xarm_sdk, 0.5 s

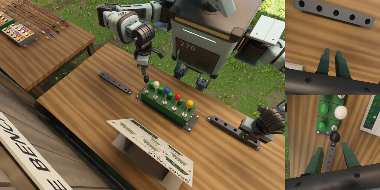R 394 -142 301, -1 1 -100, 91 41 0, 42. L 374 409 170, 0 -1 -100, 1 100 -1, 14. Base. Camera 811 170 904, -41 -33 -85, -59 81 -3
right.set_servo_cartesian([393.7, -141.8, 300.9, -179.9, -1.0, 114.3])
right.set_gripper_position(322)
left.set_servo_cartesian([373.9, 408.7, 170.5, -179.5, 0.1, 179.7])
left.set_gripper_position(109)
base.move(0.0, 0.0, 0.0)

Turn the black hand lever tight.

right.set_servo_cartesian([327.7, -232.7, 311.4, -179.9, -1.0, 114.3])
right.set_gripper_position(538)
left.set_servo_cartesian([373.7, 408.1, 170.6, -179.6, 0.1, 179.7])
base.move(0.1, 0.0, 0.0)
